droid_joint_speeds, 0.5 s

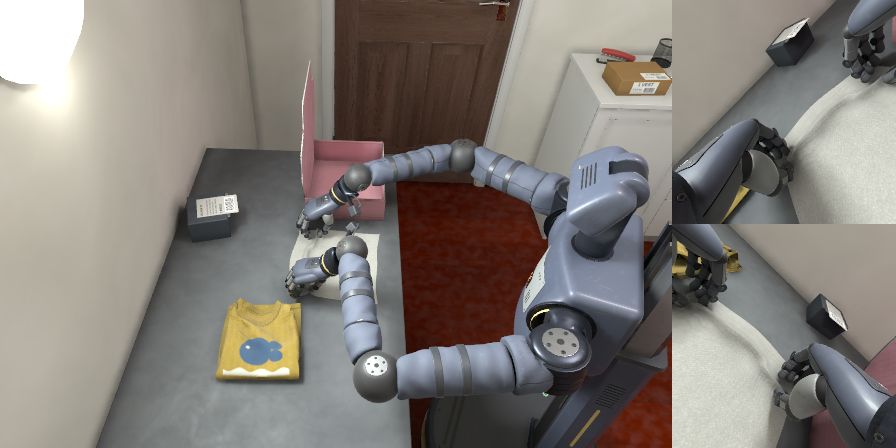R joints 84 27 -85 72 71 -52 21, 699 -84 812, 5 3 -100, 88 47 6, 16, tips 16 37 121, 20 66 124, 4 70 124, -13 69 121, -28 71 109. L joints 82 29 -84 92 45 -80 74, 639 100 812, 5 0 -100, -99 -15 -5, 13, tips 16 -38 120, 21 -64 123, 4 -68 124, -13 -68 122, -28 -70 109. Torso joints 531. Base. Camera 255 853 1879, 27 -66 -70, -92 -39 1

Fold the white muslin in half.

[-0.01, 0.02, 0.00, 0.03, -0.01, 0.00, 0.02, 0.94, 0.000, 0.008, -0.002, 0.000, -0.010, 0.000, 0.000, -0.010, -0.001, 0.000, -0.010, 0.000, 0.001, -0.010, 0.000, -0.01, 0.00, 0.00, 0.02, -0.01, 0.00, 0.02, 0.91, -0.002, 0.005, 0.003, 0.000, 0.003, 0.002, 0.000, 0.005, 0.000, 0.000, 0.012, 0.000, 0.000, 0.011, 0.000, 0.000, 0.000, 0.000, 0.000]
